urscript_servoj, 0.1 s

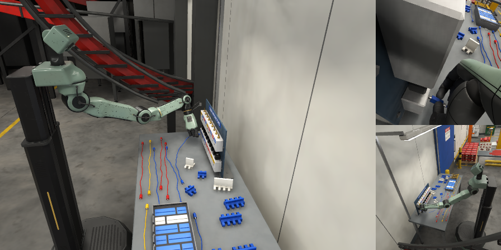R joints -25 58 42 -31 -103 126, 789 208 57, 32 12 -94, -18 -97 -19, 0, tips 21 41 128, 25 67 131, 8 53 82, -13 50 73. Torso joints 590. Base. Camera 387 -1327 885, 19 88 -43, 98 -21 1
servoj([-0.4410, 1.0173, 0.7409, -0.5371, -1.8050, 2.2053])
rq_move(255)
set_thumb([0.021, 0.041, 0.128])
set_index([0.025, 0.067, 0.131])
set_middle([0.008, 0.053, 0.082])
set_ring([-0.013, 0.050, 0.073])
set_torso([0.590])
set_base([0.000, 0.000, 0.0000])

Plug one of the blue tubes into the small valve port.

servoj([-0.4358, 1.0645, 0.6459, -0.5270, -1.7683, 2.2267])
set_thumb([0.023, 0.050, 0.124])
set_index([0.027, 0.057, 0.125])
set_middle([0.008, 0.053, 0.083])
set_ring([-0.013, 0.050, 0.074])
set_base([0.000, 0.000, -0.0002])
